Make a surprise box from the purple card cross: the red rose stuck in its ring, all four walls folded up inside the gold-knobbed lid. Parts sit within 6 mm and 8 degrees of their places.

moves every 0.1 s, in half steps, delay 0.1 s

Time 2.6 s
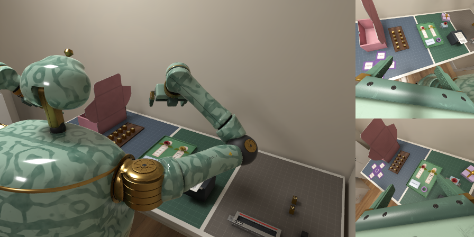C529 R490609471479573566597509521110e549615405 L385617474557574537552503414110e297620443

hold
R500498500
R499498503501502502500
R499496505503504505500 L499498498
R499492510507508508500
R499488517509512511500e502498496
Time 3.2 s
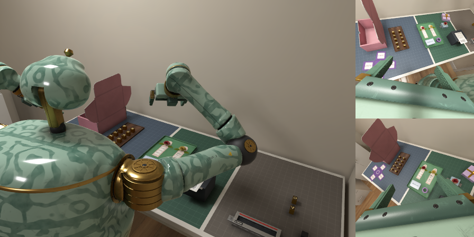C529 R490608473479571567598511518110e549615405 L385617474557574537552503414110e297620443

R497484523511512514500e502498496
R497478525513514518500e502502499
R499474529518516522500e501504497
R499468533522518524500e501506497
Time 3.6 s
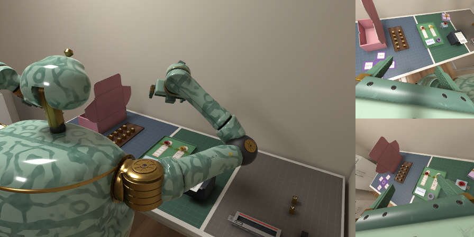C529 R489604478479562575597522510110e549615405 L385617474557574537552503414110e297620443

R497462534523518526500e500506500
R498456536526516529500e500506500
R498448536530514531500e502506496 L500500500
R499442533535512531500e501508497
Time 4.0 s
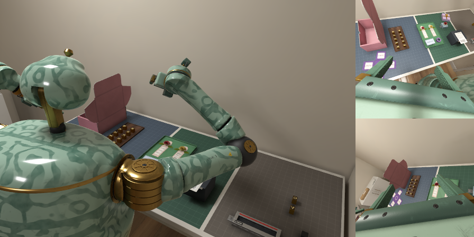C529 R489596486478542588591541503110e549616405 L385617474557574537552503414110e297620443

R499434529537510531500e501508497
R496426524541506534500e501510497
R491422517545500532500e501510497
R488420507547494528500e501510497
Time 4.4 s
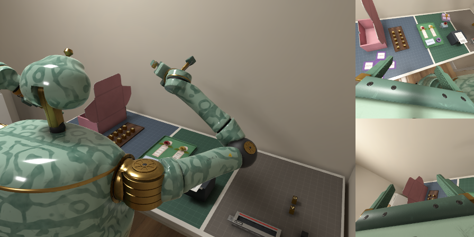C529 R489583492477515596580559510110e549617404 L385617474557574537552503414110e297620443

R481420495548490525500e502508496
R474422483547484521500e501510497
R465426469547476516500e501512497
R456438458546470510500e501512497
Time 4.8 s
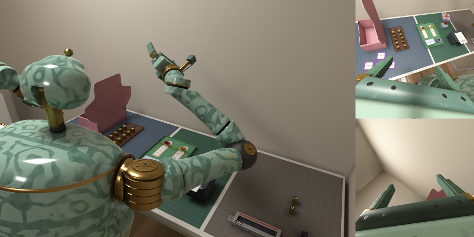C529 R484563491469471591564564542110e549618404 L385617474557574537552503414110e297620443

R448454452542466500500e501512497
R438472444538462494500e501512497
R430492434533458485500e501512497
R428514434526458477500e501512497
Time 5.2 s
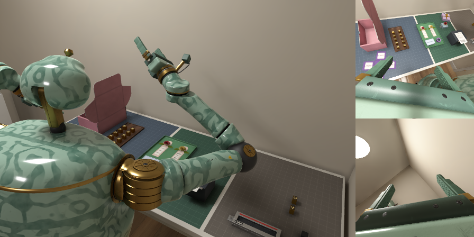C529 R471554479447448567549546574110e549620403 L385617474557574537552503414110e297620443

R425540437519458470500
R426564442511460461500e499510498
R435584450503464454500e499506498
R446604460497470448500e501508497
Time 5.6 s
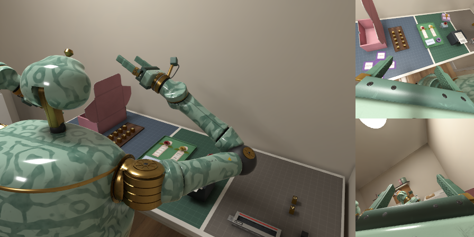C529 R456565466419458541532526591110e549623403 L385617474557574537552503414110e297620443

R459620471490476445500e501508497
R473632481484484442500e501506497
R490636492478492441500e501504497
R508636502475500443500e501504497
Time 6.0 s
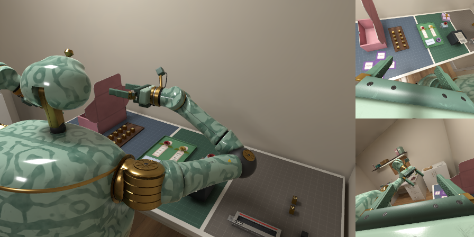C529 R448592461404498529528522594110e549625402 L385617474557574537552503414110e297620443

R525634511472508442500e499504498
R541626515473516444500e499504498
R552614518473524446500e502502496
R562604519473528451500e500502500
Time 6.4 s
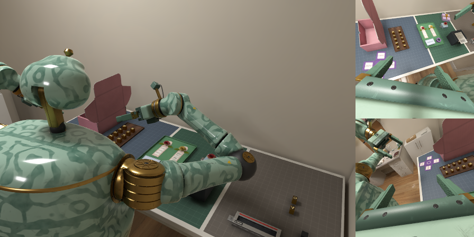C529 R454621464416543532545525585110e549627401 L385617474557574537552503414110e297620443

R570592519473532455500e500504500
R573578517475536459500e500504500
R575566516480538463500e500502500
R573554512482540466500e500502500
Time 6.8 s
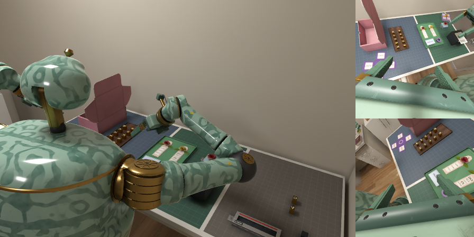C529 R469641468444573538573522565110e549628401 L385617474557574537552503414110e297620443

R571544509485540472500e500502500
R567536507487538475500e500502500
R560530504489536478500e500502500
R552522501491534482500e500500500
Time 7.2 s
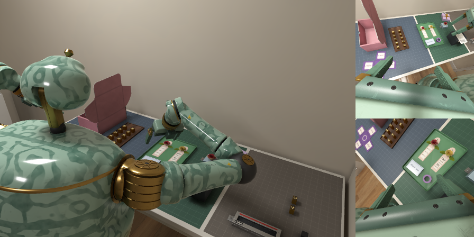C529 R485650471472586542592511538110e549629400 L385617474557574537552503414110e297620443

R545516501495530484500
R539512500497526488500e501502497
R531508498497522490500e498506501
R522506498498516492500e499502503
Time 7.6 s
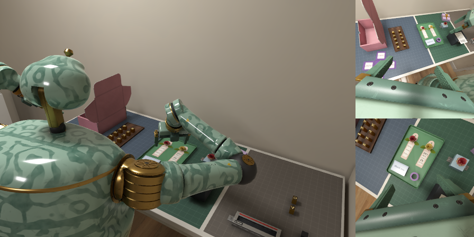C529 R494654471490590543599503517110e549629400 L385617474557574537552503414110e297620443

R516502500499512494500e499500503
R511500498
hold
R500500500500500500500
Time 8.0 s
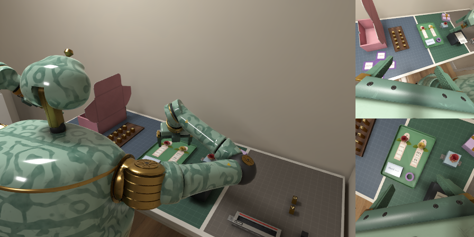C529 R497655471496591542600500510110e549630400 L385617474557574537552503414110e297620443

hold
hold
hold
B500495501
B500485502
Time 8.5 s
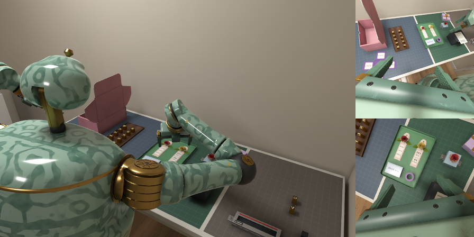C529 R497655471496591542600500509110e549630400 L385617474557574537552503414110e297620443

B500474504
R507500496 B500463506
B500455507
B500450507
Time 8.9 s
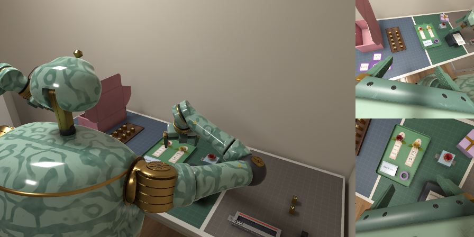C529 R506655468496591542599500511110e559630398 L394617470556574538553503415110e306620438

B500448508
B500448508
B500452507
B500458506
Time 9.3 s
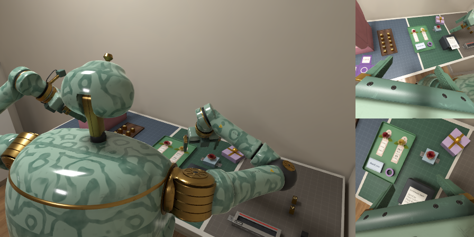C529 R525655463494591542599500513110e580630394 L413617462555574539555503416110e326620428

B500468505
B500478504
B500490502
hold
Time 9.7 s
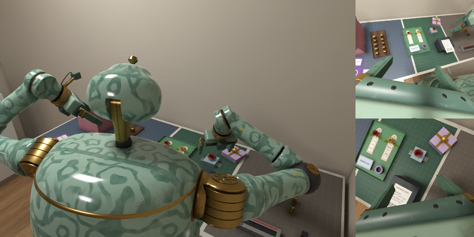C529 R538655459493591542599500515110e593630391 L426617457554574540556503417110e339620421

hold
hold
hold
hold
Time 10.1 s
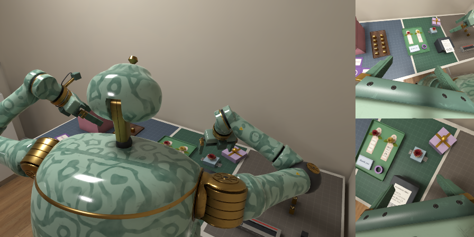C529 R538655459494591542599500515110e594630391 L426617457555574540556503417110e340620421

hold
L493504516496502498465
L490512534495504496500
L501534548492504495500
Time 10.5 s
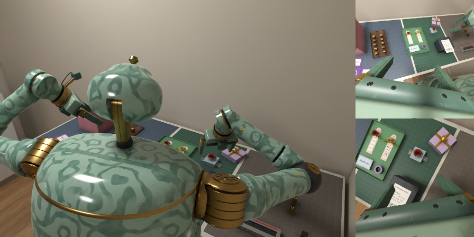C529 R538655459494591542599500515110e594630391 L425617458555574539556502417093e340621421

L518552554488506496500
L531546540492504498500
L532534523496500500500e504478514
L534528514498500501500e523518538
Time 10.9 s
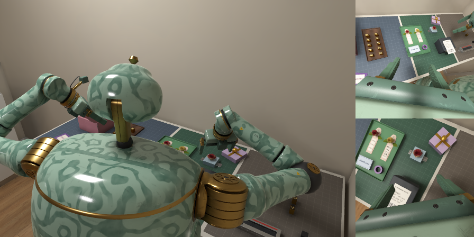C529 R538655459494591542599500515110e594630391 L428626468559575531552495415075e340621422

L539528514498502501500e531538549
L549534515498500504500e542542559
L569544517496500505500e563550574
L588550519497500507500e579550581
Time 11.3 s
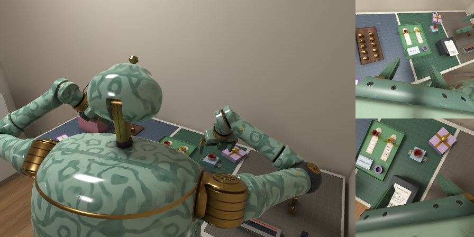C529 R538655459494591542599500515110e594630391 L437634472558576529552493415075e347627432

L596550520497500507500e590542577
L596548517499500505500
L595546515500498507500
L598544516500498507500
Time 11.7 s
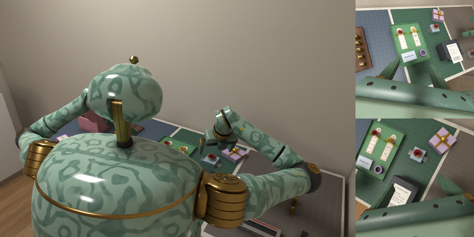C529 R538655459494591542599500515110e594630391 L458645476554580527552494415075e366637449

L599542518499498505500
L598540516499498505500
L598538516499498505500e593500531
L601536517499498505500e588486527
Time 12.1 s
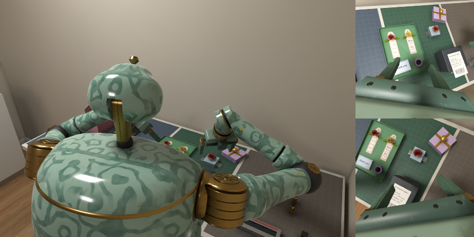C529 R538655459494591542599500515110e594630391 L480655480549583527553496415075e388640459

L601536517499498505500e586474523
L603536516498498504500e590472518
L601534517499498503500e592474510
L601534517499498503500e599480501
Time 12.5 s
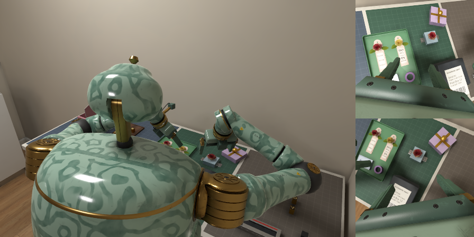C529 R538655459494591542599500515110e594630391 L502664484545586526554498416075e408635464

L603532516498500504500e603480492
L600532515498500504500e606486483
L595528515499498503500
L580524513
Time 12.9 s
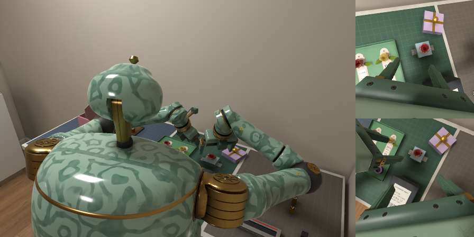C529 R538655459494591542599500515110e594630391 L524671488541588526554499416075e431630463

L556518508500498500500
L533512504
L513504502
hold
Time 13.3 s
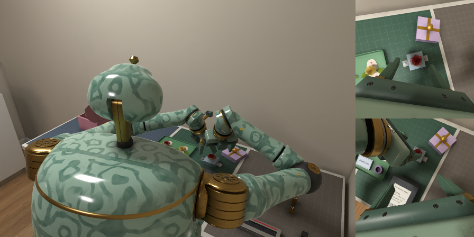C529 R538655459494591542599500515110e594630391 L538675490539588526555501416075e447629457

hold
hold
hold
L504510500500500500479
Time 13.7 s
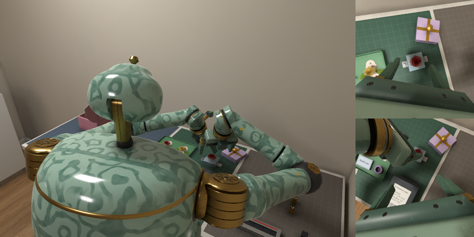C529 R538655459494591542599500515110e594630391 L538676490539588526555500417075e447630457

L507524500
L511536498
L513542499e516508488
L510538501
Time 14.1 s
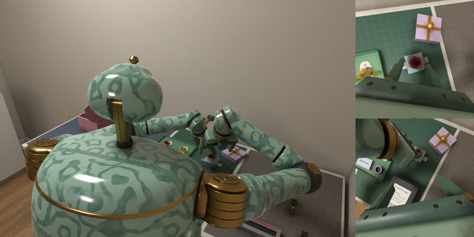C529 R538655459494591542599500515110e594630391 L540682490539588526555500416054e449632455

L507530503
L505526501
L504520502
L501510502
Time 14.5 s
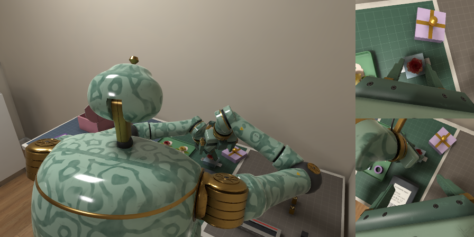C529 R538655459494591542599500515110e594630391 L542689491539588526555500416054e452634453

hold
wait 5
L501498497
hold
hold
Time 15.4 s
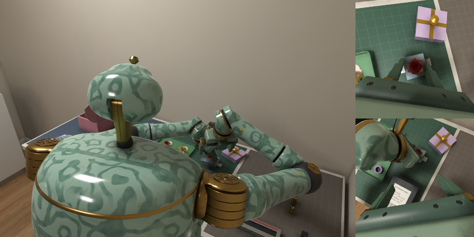C529 R538655459494591542599500515110e594630391 L542690491539588526555500416054e453634452

hold
L500498500500500500468
hold
hold
hold
